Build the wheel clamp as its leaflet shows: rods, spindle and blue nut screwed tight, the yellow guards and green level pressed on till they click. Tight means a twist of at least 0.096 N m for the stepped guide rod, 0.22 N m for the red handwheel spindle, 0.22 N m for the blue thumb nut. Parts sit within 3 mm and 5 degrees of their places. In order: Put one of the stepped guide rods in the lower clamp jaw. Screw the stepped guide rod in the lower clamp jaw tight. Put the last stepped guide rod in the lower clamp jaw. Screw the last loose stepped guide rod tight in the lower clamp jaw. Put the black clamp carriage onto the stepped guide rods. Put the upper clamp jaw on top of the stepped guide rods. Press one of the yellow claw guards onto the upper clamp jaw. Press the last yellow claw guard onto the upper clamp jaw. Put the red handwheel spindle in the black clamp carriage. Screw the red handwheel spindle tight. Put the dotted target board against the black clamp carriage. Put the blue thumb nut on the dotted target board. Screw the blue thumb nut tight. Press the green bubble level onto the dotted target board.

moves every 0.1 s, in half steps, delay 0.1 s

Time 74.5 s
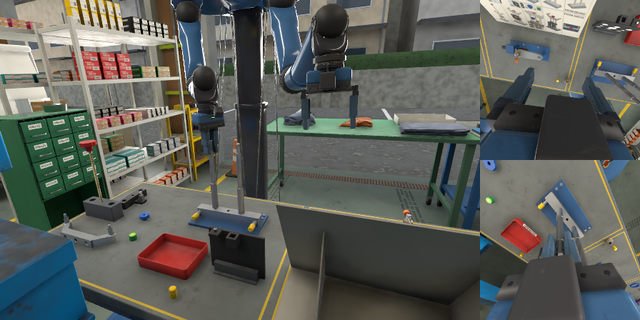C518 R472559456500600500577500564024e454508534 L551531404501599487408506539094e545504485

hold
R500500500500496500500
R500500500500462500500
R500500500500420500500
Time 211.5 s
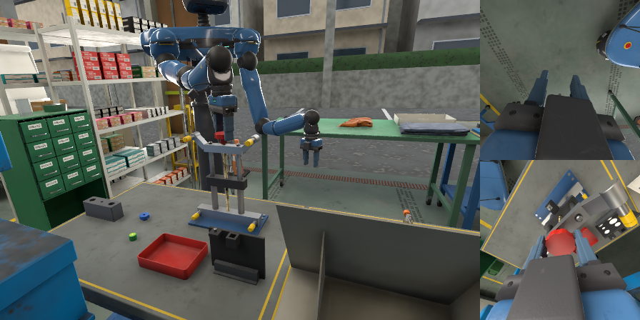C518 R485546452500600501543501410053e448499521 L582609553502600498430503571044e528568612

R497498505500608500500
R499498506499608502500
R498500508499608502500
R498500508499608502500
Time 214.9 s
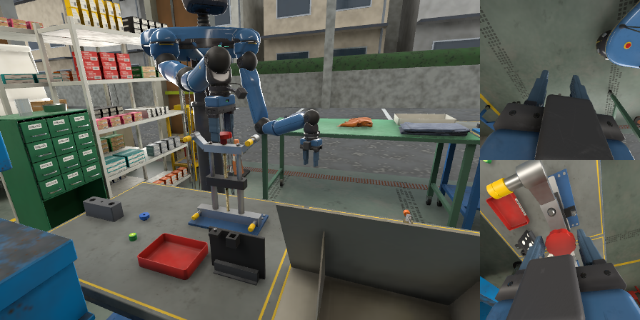C518 R483546452499600500552500585063e447500521 L581609553502600498430503571044e528568612

R500498500500498500500
R503498502501466498500
R507498504501422498500
R507498504500398500500
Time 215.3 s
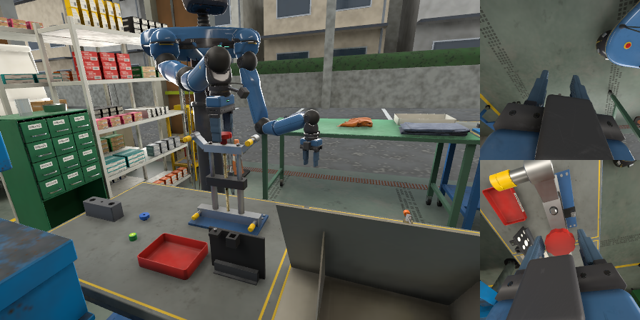C518 R484546452500600500535500594064e447500521 L581609553502600498430503571044e528568612

R503498502500394500500
R501500503500392500500
R499500502501392498500
R500500500501394498500
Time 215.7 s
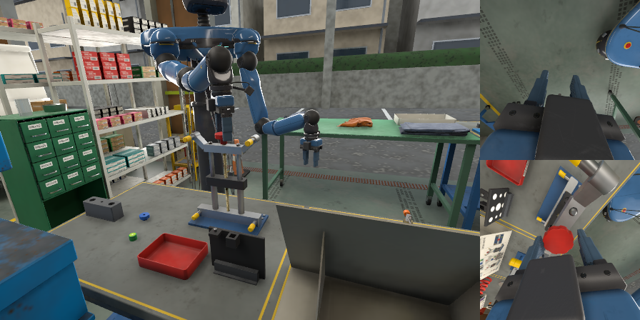C518 R484546452500600500466500594064e448500522 L581609553502600498430503571044e528568612

R498498499500394500500
R499500502500392500500
R499500502500392500500
R500500500500394500500
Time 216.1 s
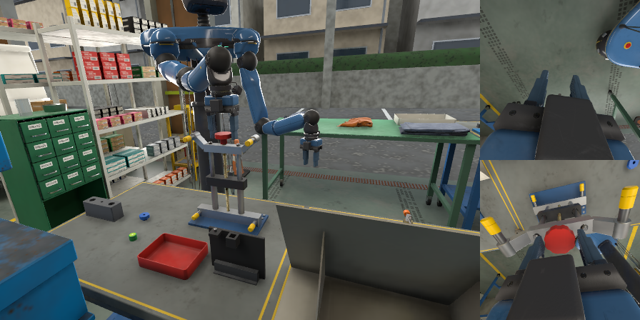C518 R484546452500600500405500530064e447500522 L581609553502600498430503571044e528568612

R500498500500394500500
R500498500500392500500
R500500500500392500500
R500500500500394500500
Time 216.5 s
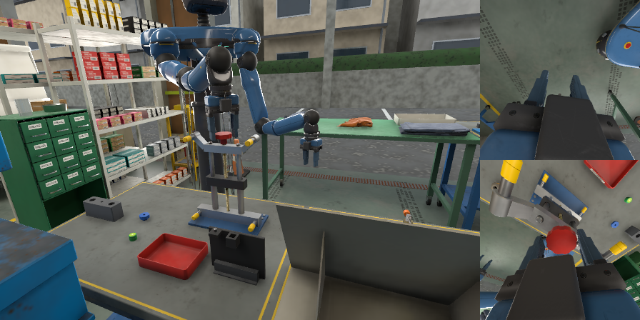C518 R484546452500600500408500461064e447500522 L581609553502600498430503571044e528568612

R499498502500394500500
R499498502500392500500
R500500500500392500500
R500500500500394500500
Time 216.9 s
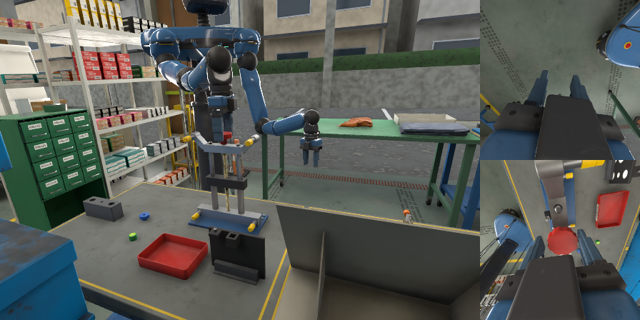C518 R484546452500600500475500403064e447501522 L581609553502600498430503571044e528568612

R500500500500394500500
R499500502500392500500
R499498502500392500500
R500498500500392500500
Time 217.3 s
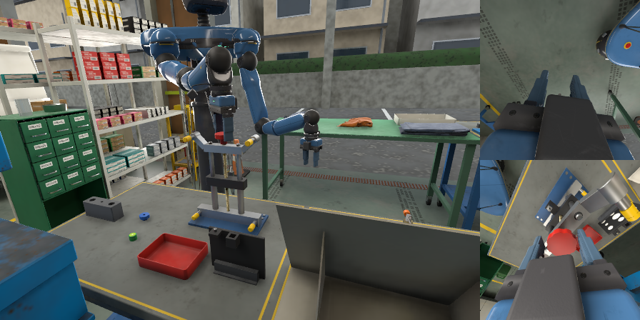C518 R484546452500600500553500415064e447501522 L581609553502600498430503571044e528568612

R500498500500394500500
R500500500500394500500
R500500500500394500500
R500500500501424498500
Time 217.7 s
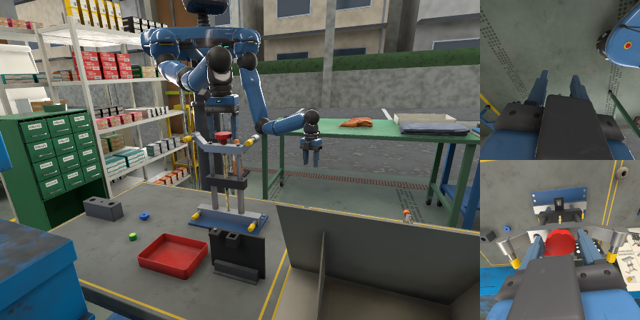C518 R484546452500600500598500480064e448500522 L581609553502600498430503571044e528568612

R500498500501468498500
R499498502500494500500
R499498502500500500460
R500500500500502500460
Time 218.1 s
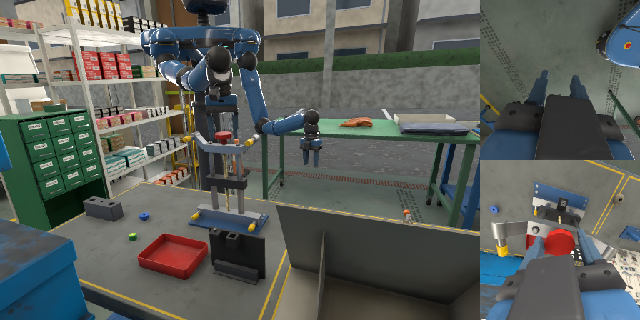C518 R484546452500600501600500505064e447500522 L581609553502600498430503571044e528568612

R500500500500502500460
hold
R502500501500500500460
R502500501500500500490
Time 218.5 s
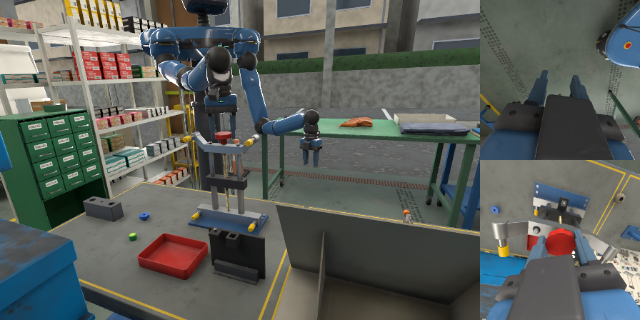C518 R484546452500600501600500504053e447500522 L581608553502600498430503571044e528568612

R502500501500500500490
R502500501500532500490
R503500502500576500500
R502500501500600500500
R502500501500606500500
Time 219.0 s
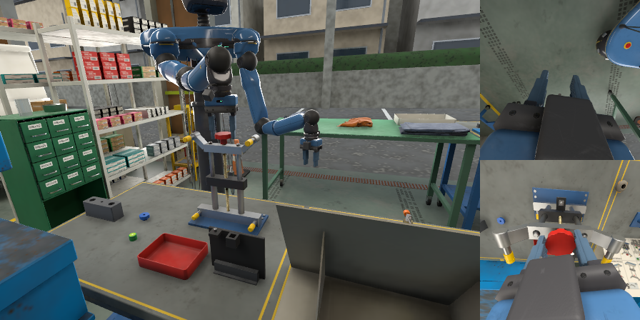C518 R484546452500600501597500477053e447500522 L581609553502600498430503571044e528568612

R501500503499608502500
R499500502499608502500
R498500503500606500500
R498500503500606500500
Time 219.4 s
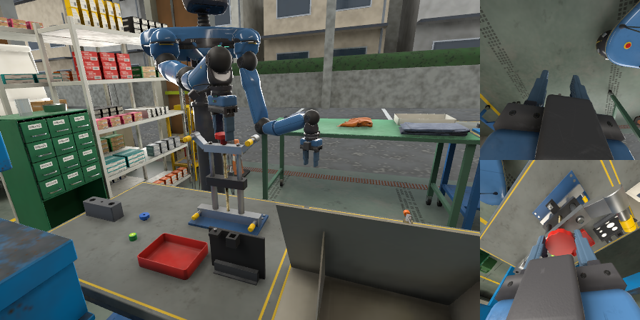C518 R485546452500600500550500413053e448500522 L581609553502600498430503571044e528568612

R499500506500608500500
R499500506500608500500
R498500508502606501500
R497500510502608501500
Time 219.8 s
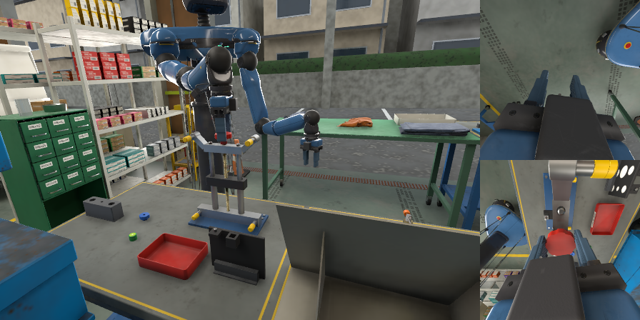C518 R485546451500600500472500404053e447500521 L582609553502600498430503571044e528568612

R498500511502608501500
R498500511502608501500
R499500513502606501500
R499500513502606501500
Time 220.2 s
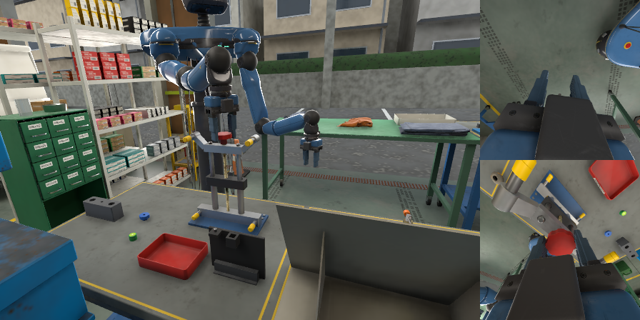C518 R484546450500600500411500455053e447499521 L581609553502600498430503571044e528568612

R501500514502608501500
R501500514502606501500
R503500514502606501500
R503500514502608501500
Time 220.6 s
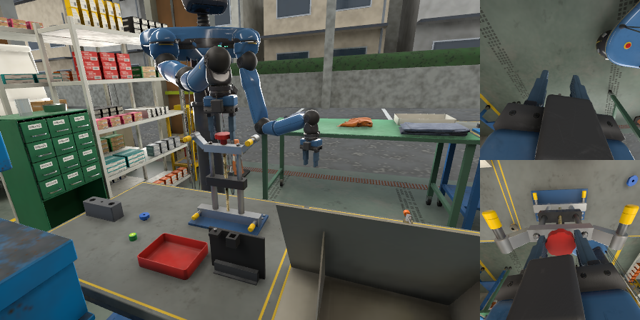C518 R484546450500600499406500534053e447500521 L581609553502600498430503571044e528568612

R506500513502606501500
R506500513503606499500
R507500511503606499500
R507500511501606498500
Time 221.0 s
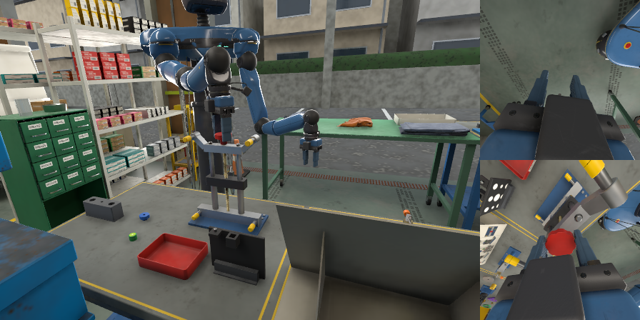C518 R483546451500600500460500592053e447500521 L581608553503600498430503571044e528568612

R508500510501606498500
R509500508501606498500
R509500508501574498500
R509500505501530498500
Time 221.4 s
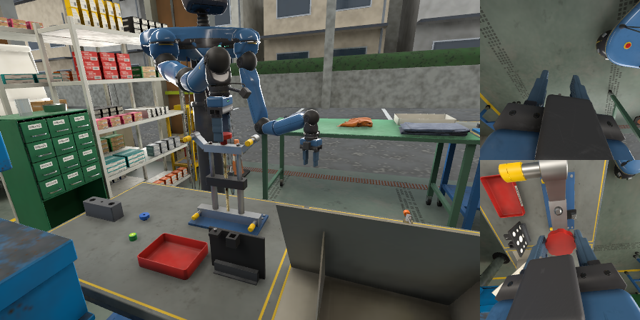C518 R483546452499600500539500592053e447501522 L581608553502600498430503571044e528568612

hold
hold
R502498501500500500500
hold
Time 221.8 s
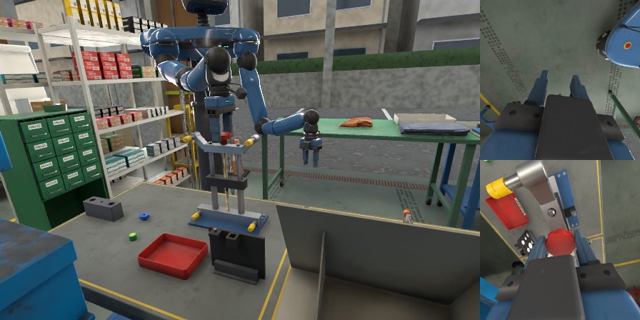C518 R483546452499600500551500586053e447501522 L581608553502600498430503571044e528568612

hold
hold
R500500500500500500500
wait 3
R500500500500500500515
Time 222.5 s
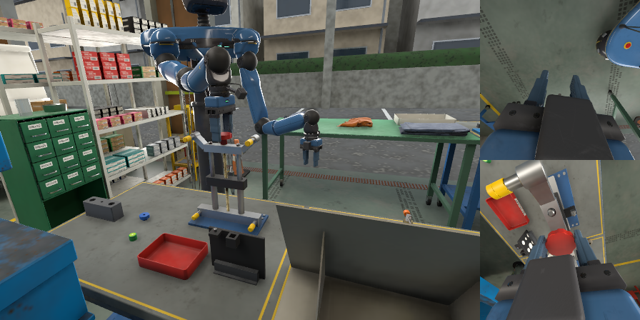C518 R483546452499600500552500585053e447501521 L581609553502600498430503571044e528568612

R500500500500500500511
hold
hold
R500498500500496500500
R503498502501462498500
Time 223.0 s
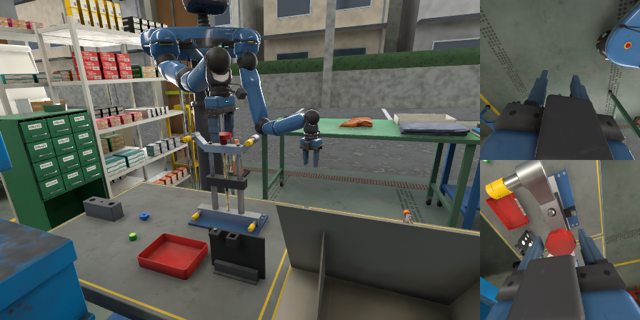C518 R483547452499600500552500585068e447501521 L581609553502600498430503571044e528568612

R507498504501418498500
R507500504500398500500
R503500502500394500500
R501500503500392500500
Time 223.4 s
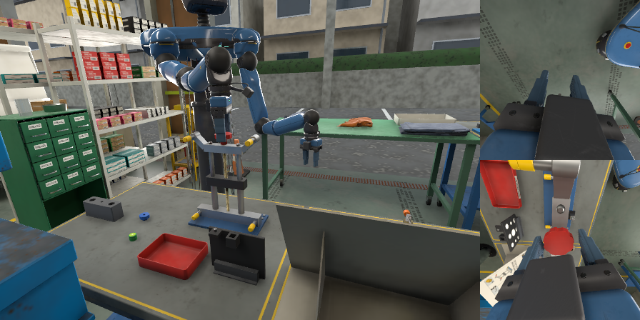C518 R484546452500600500504500600068e447500522 L581609553502600498430503571044e528568612

R499498502500392500500
R500500500500394500500
R500498500500394500500
R499498502500394500500
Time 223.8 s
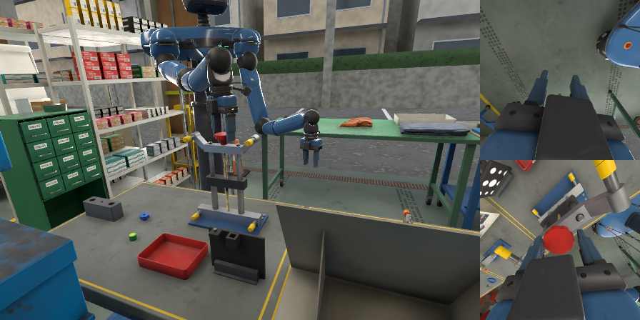C518 R484546452500600500438500578064e448501522 L581609553502600498430503571044e528568612

R499500502500394500500
R500500500500392500500
R500500500500392500500
R500498500502392501500
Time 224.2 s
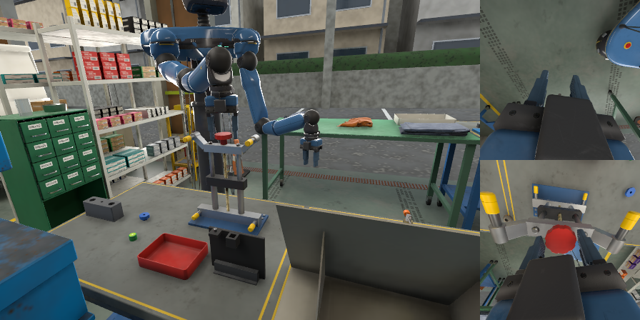C518 R484546452500600500400500509064e447501522 L581609553502600498430503571044e528568612

R500500500502394501500
R500498500501394498500
R499498502501392498500
R499498502500392500500
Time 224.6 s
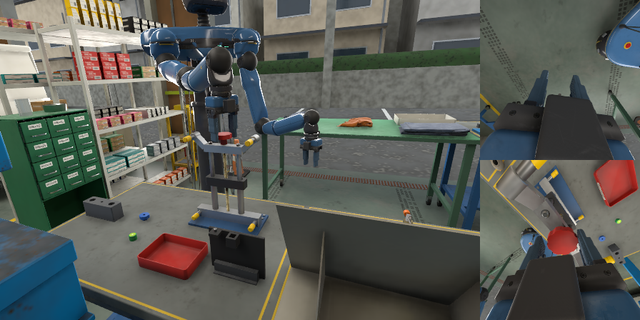C518 R484546452500600501432500426064e448500522 L581609553502600498430503571044e528568612

R500500500500394500500
R500500500500394500500
R500498500498394499500
R500498500498392499500
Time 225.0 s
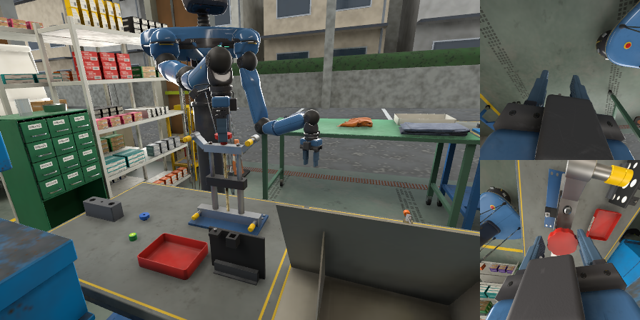C518 R484546452500600501507501400064e448500522 L581609553502600498430503571044e528568612

R499500502500392500500
R499500502500394500500
R500500500500394500500
R500500500500392500500
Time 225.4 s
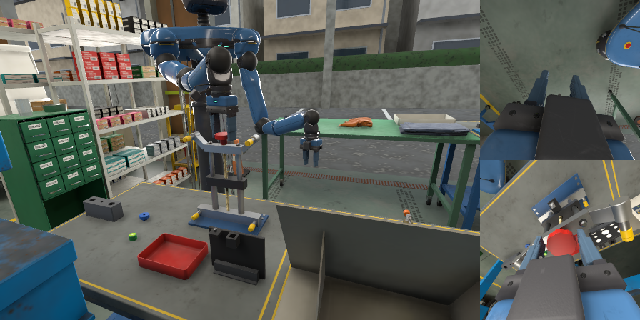C518 R484546452500600500577500437064e447501522 L581609553502600498430503571044e528568612

R500500500500396500500
R500500500500430500500
R500498500500472500500
hold
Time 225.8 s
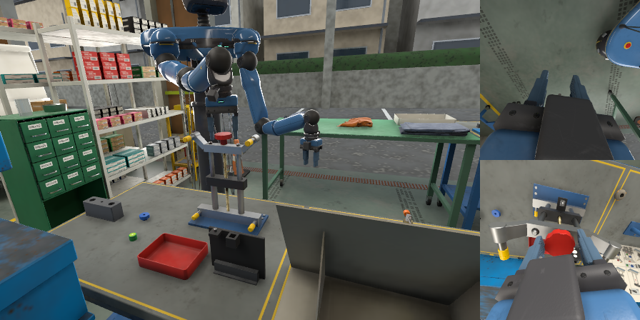C518 R484547452500600500600500498064e448500522 L581609553502600498430503571044e528568612

R499498502500500500460
R499500502500500500460
R500500500500500500460
hold
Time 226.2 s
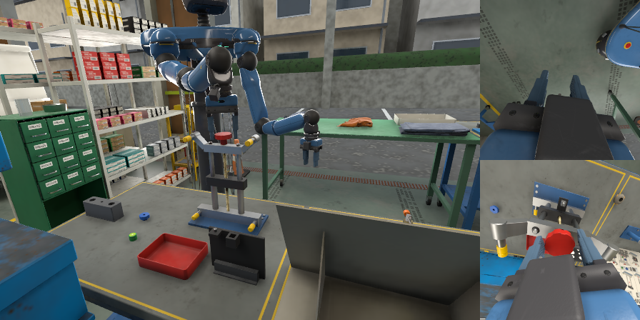C518 R484546452500600500600500504064e448501522 L581609553502600498430503571044e528568612

R500498500500500500460
R502498501500500500490
R502498501500504500490
R502498501500536500490
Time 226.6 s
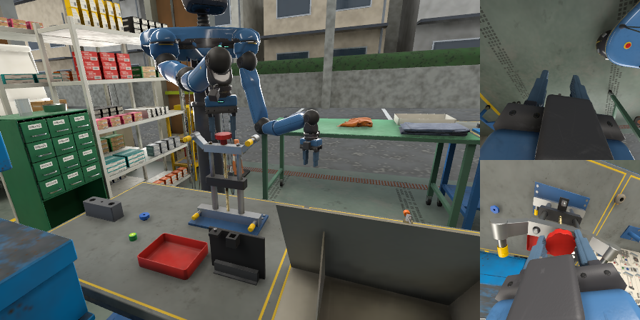C518 R484546452499600500600501504053e447500522 L581608553502600498430503571044e528568612

R502498501500580500500
R502498501500602500500
R502498501500606500500
R502498501500606500500
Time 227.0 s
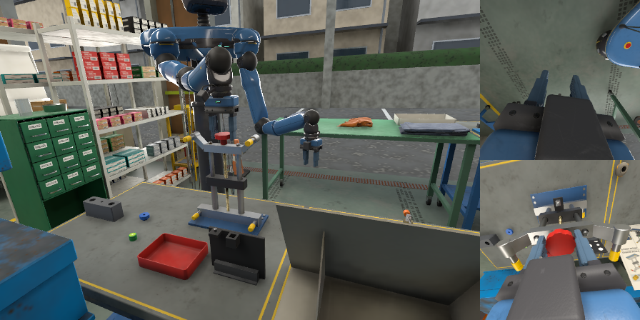C518 R484547452500600501594501465053e447500522 L581609553502600498430503571044e528568612

R499498502500608500500
R498498503499608502500
R498498503499608502500
R497498505499608502500
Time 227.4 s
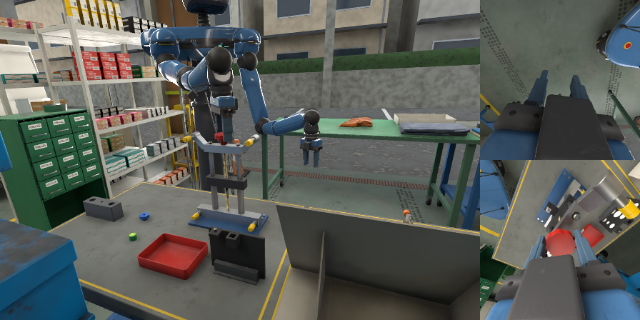C518 R485547451500600501530501405053e448500521 L582609553502600498430503571044e528568612

R496498507500608500500
R498498508499606502500
R497498510499606502500
R498498511501608503500
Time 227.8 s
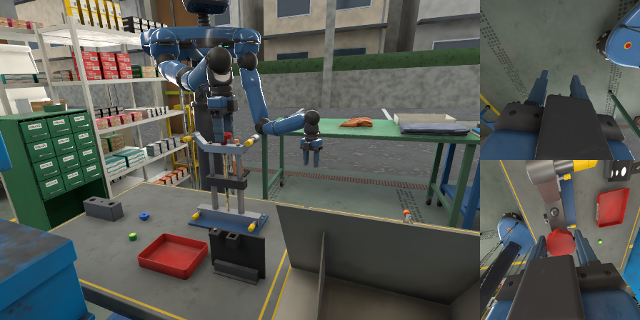C518 R485547451501600500451500413053e447500521 L582609553502600498430503571044e528568612

R497498512502608501500
R499498513502606501500
R499498513502606501500
R501498514502608501500
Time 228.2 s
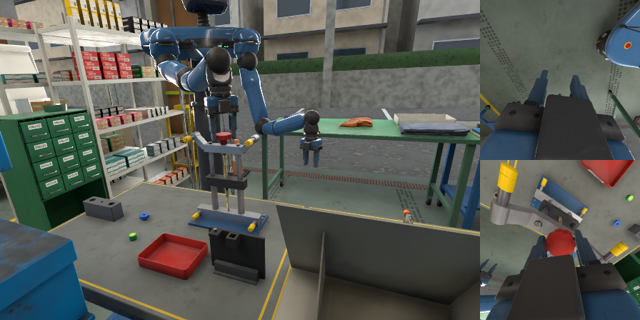C518 R484547450501600499406500466053e447500521 L581609553502600498430503571044e528568612

R501498514502608501500
R503498514503606499500
R505498515503606499500
R506498513503606499500
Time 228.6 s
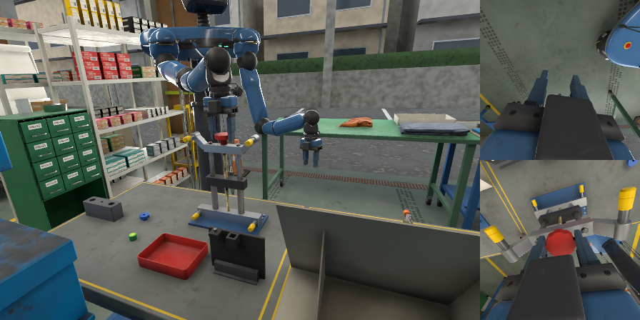C518 R483547450500600499411500545053e447501522 L581609553502600498430503571044e528568612

R506498513503606499500
R507498511501606498500
R508498510501606498500
R508498510501606498500
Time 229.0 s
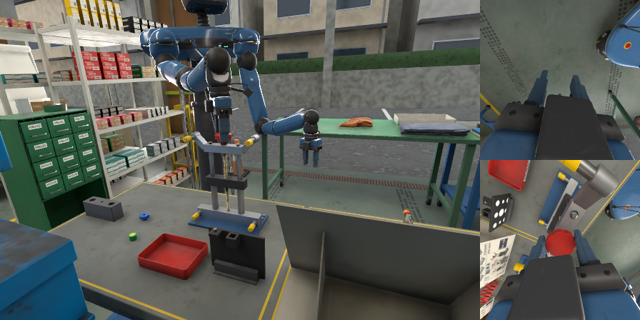C518 R483547451499600500482500598053e447500522 L581609553502600498430503571044e528568612

R509498508501604498500
R510498506501570498500
R509498505501528498500
hold
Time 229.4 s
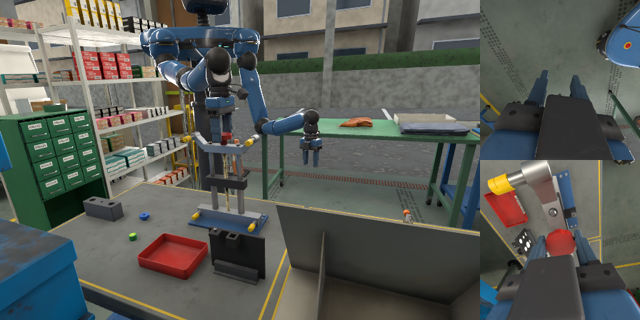C518 R483547452499600500549500587053e447500522 L581608553503600498430503571044e528568612

hold
R502498501500500500500
hold
hold
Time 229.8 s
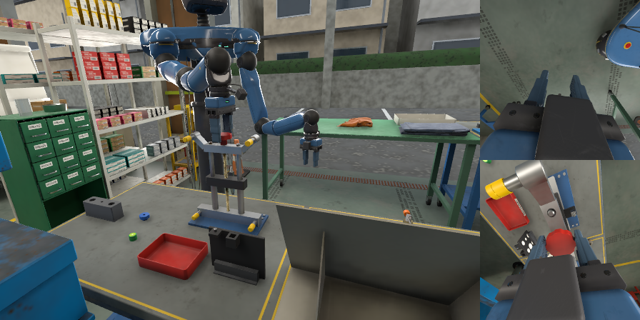C518 R483547452499600500552500585053e447500522 L581608553502600498430503571044e528568612

hold
R500500500500500500500
hold
hold
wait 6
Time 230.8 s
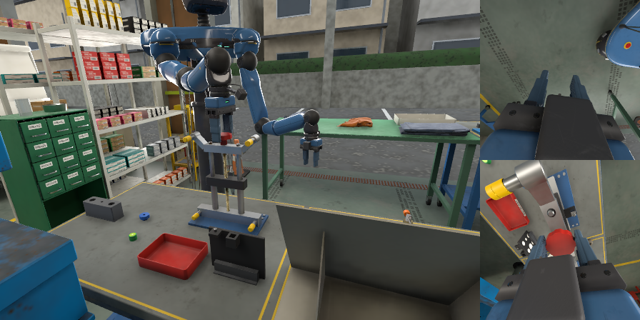C518 R483547452499600500552500585053e447500521 L581609553502600498430503571044e528568612

R500500500500500500515
R500500500500500500511
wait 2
R500498500501486498500
R505498503501448498500
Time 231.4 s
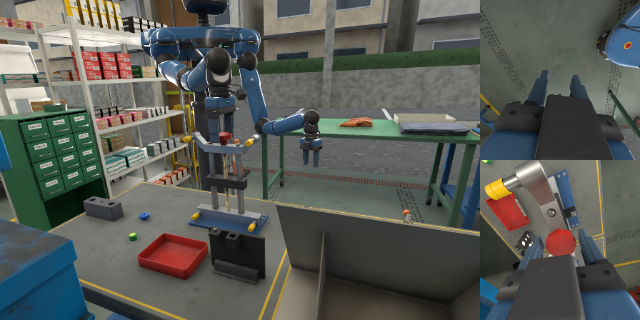C518 R483547452499600500552500585068e447500521 L581609553502600498430503571044e528568612

R509498505499414497500
R507498504498400499500
R502500501500396500500
R500500500500394500500
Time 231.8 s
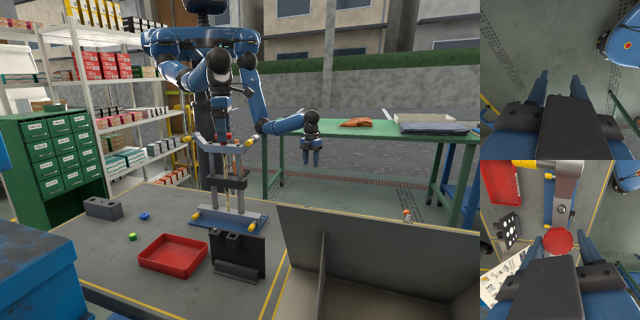C518 R484547452500600500510500600064e447501522 L581609553502600498430503571044e528568612

R500498500500392500500
R499500502500392500500
R499498502500394500500
R499500502500394500500
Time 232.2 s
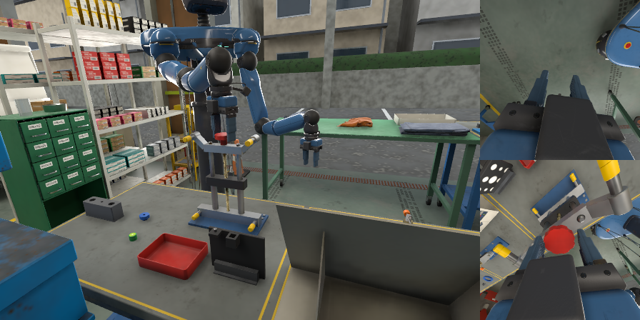C518 R484547452500600500427500569064e447501522 L581609553502600498430503571044e528568612

R500498500500392500500
R500500500500392500500
R500500500500394500500
R500500500500394500500
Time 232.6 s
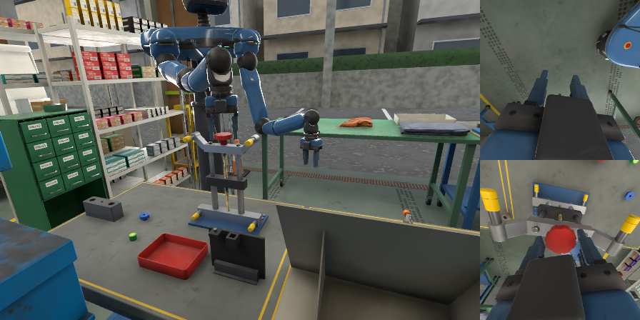C518 R484547452500600500400500504064e447501522 L581609553502600498430503571044e528568612

R500498500500392500500
R499498502500392500500
R499500502500394500500
R500500500500394500500
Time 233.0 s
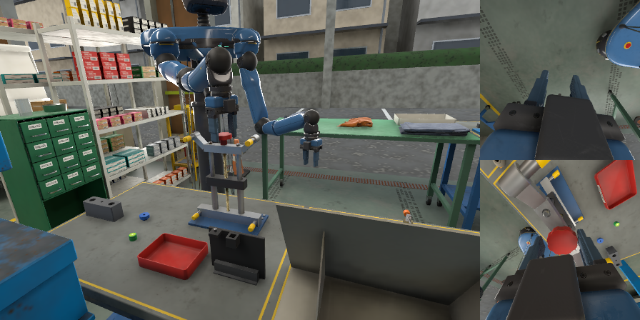C518 R484547452500600500436500423064e447501522 L581609553502600498430503571044e528568612

R500498500500394500500
R500498500500392500500
R499500502500392500500
R499500502500394500500
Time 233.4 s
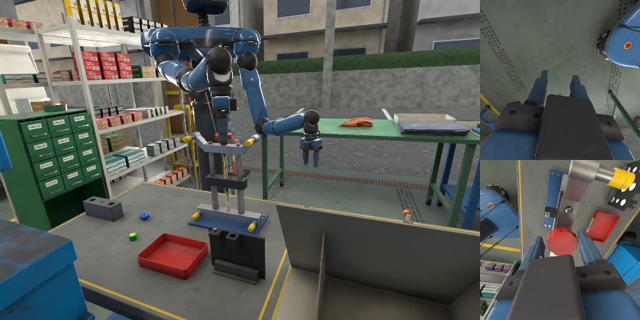C518 R484547452500600500511500401064e447501522 L581609553502600498430503571044e528568612

R500500500500394500500
R500498500500392500500
R500498500500392500500
R500500500500394500500
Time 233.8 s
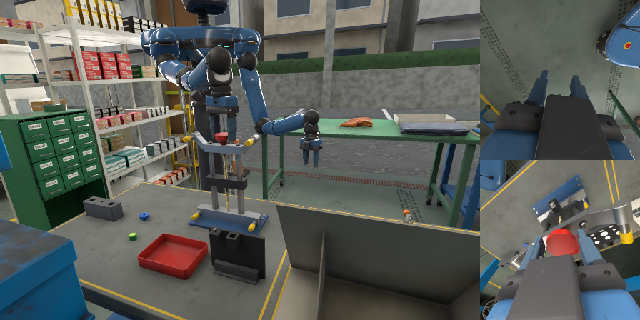C518 R484547452500600501580500440064e447500522 L581609553502600498430503571044e528568612

R500500500500400500500
R500498500500438500500
R500498500500478500500
hold
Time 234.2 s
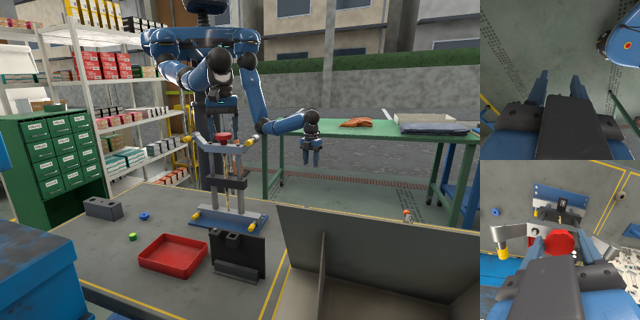C518 R484547452499600501600501503064e448500522 L581609553502600498430503571044e528568612

R499500502500500500460
R499498502500502500460
R500498500500502500460
hold
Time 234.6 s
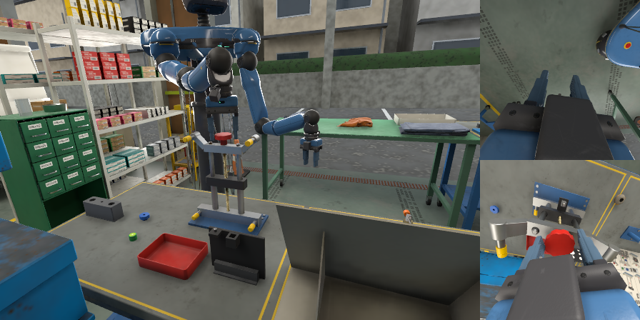C518 R484547452499600501600501504064e448500522 L581609553502600498430503571044e528568612

R502500501499500497460
R502500501499500497490
R503500502499506497490
R503500502498544499490
